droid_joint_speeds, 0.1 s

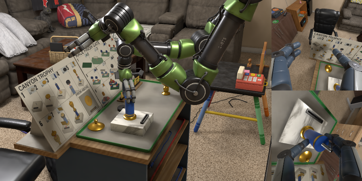R joints -28 29 67 -9 -94 -102, 543 87 928, -32 40 -86, -54 66 52, 37, tips 0 -27 144, 12 28 146, -12 26 146. L joints 20 17 123 48 -91 82, 649 320 1228, 81 14 -58, 17 -98 0, 87, tips 0 53 146, 12 -51 147, -12 -52 147. Torso joints 726. Base. Camera -16 1388 1614, 34 -84 -41, -93 -37 -1

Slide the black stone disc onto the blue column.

[-0.08, -0.35, 0.54, 0.06, -0.50, 2.13, 0.82, 0.000, -0.019, 0.014, 0.000, 0.000, 0.000, 0.000, 0.000, 0.000, 0.00, 0.00, -0.01, 0.00, 0.00, 0.00, 0.31, 0.000, 0.000, 0.000, 0.000, 0.000, 0.000, 0.000, 0.000, 0.000, 0.000, 0.000, 0.000, 0.00]
